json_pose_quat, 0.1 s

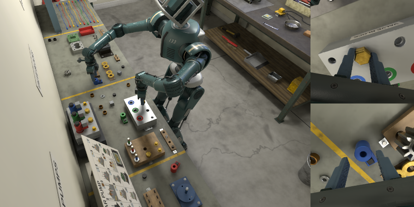R 575 -241 67, 0 0 -100, -47 -88 0, 52. L 360 133 73, 0 0 -100, 52 85 0, 29. Base. Camera 729 1041 1160, -30 -59 -75, -90 44 1
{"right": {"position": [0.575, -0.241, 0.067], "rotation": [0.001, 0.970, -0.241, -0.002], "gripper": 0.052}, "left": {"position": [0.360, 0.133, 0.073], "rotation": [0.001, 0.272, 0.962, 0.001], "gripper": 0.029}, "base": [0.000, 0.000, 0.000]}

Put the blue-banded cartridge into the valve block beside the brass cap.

{"right": {"position": [0.575, -0.241, 0.068]}, "left": {"position": [0.359, 0.134, 0.073], "rotation": [-0.003, 0.407, 0.913, 0.006], "gripper": 0.000}}
